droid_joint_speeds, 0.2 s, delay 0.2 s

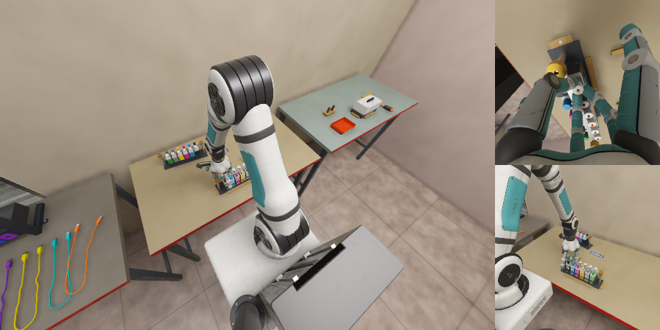R joints -1 26 126 -1 27 75, 473 10 101, 1 -1 -100, 29 -96 1, 12, tips 0 -12 146, 89 -29 145, 9 12 146, -9 11 145, -89 -29 145. Torso joints 786. Base. Camera -2 149 862, 49 -31 -81, -53 -85 0

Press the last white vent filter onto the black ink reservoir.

[0.00, -0.13, 0.02, 0.00, 0.11, 0.00, 1.00, 0.000, -0.080, 0.055, 0.000, 0.000, 0.000, 0.045, 0.058, 0.048, -0.046, 0.055, 0.042, 0.000, 0.000, 0.000, -0.001, 0.000, 0.000, 0.00]
